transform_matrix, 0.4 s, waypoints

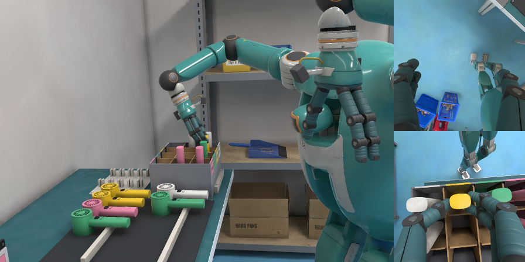R 311 -403 145, -39 29 -88, 53 85 4, 22, tips 0 -20 145, 12 21 147, -12 17 146. L 359 357 316, 0 0 -100, 0 -100 0, 126, tips 0 75 145, 12 -74 147, -12 -74 147. Base. Camera 785 900 497, -32 -92 -23, -94 34 -5
right matrix: -0.757 0.528 -0.385 0.311 0.447 0.848 0.285 -0.403 0.477 0.043 -0.878 0.145; gripper: 0.022; thumb: 0.000 -0.020 0.145; index: 0.012 0.021 0.147; middle: -0.012 0.017 0.146
left matrix: 1.000 0.000 0.001 0.359 0.000 -1.000 -0.002 0.357 0.001 0.002 -1.000 0.316; gripper: 0.126; thumb: 0.000 0.075 0.145; index: 0.012 -0.074 0.147; middle: -0.012 -0.074 0.147
base: 0.000 0.000 0.000

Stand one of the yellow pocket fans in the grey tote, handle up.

right matrix: -0.757 0.528 -0.385 0.311 0.447 0.848 0.285 -0.403 0.477 0.044 -0.878 0.143; gripper: 0.028; thumb: 0.000 -0.024 0.146; index: 0.012 0.024 0.147; middle: -0.012 0.020 0.146
